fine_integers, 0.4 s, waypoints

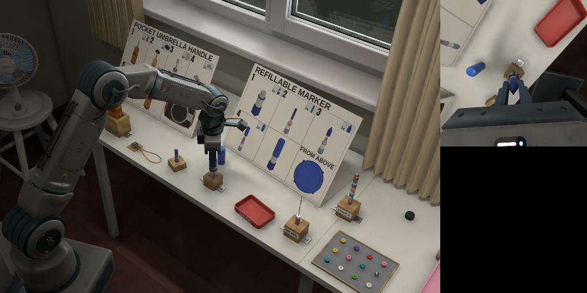R 538 -293 813, 0 0 -100, -95 -30 0, 20. Camera -590 -659 1887, 73 22 -65, 29 -96 0
53779,-29311,81283,-25342,18553,75,1978

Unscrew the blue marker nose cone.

53961,-29511,81286,-31176,4170,-119,1385
